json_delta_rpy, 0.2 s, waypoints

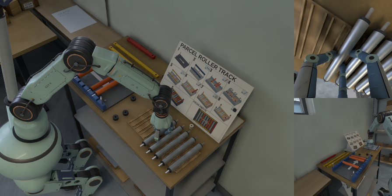R 456 -281 24, 1 0 -100, 25 -97 0, 38, tips 0 -28 146, 24 12 146, -24 12 146. Base. Camera 83 -930 1108, 28 60 -75, 90 -43 0

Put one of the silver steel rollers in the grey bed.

{"arm": {"position": {"x": 0.3, "y": -1.0, "z": -1.4}, "rotation": {"roll": 0.2, "pitch": 0.1, "yaw": 0.5}, "grip": 0.14, "thumb": {"thumb_x": 0.0, "thumb_y": 24.5, "thumb_z": -5.4}, "index": {"index_x": -3.5, "index_y": 2.5, "index_z": 0.5}, "middle": {"middle_x": 2.5, "middle_y": 2.5, "middle_z": 1.5}}, "base": {"forward": -0.1, "left": -0.1, "turn_left": 0.0}}
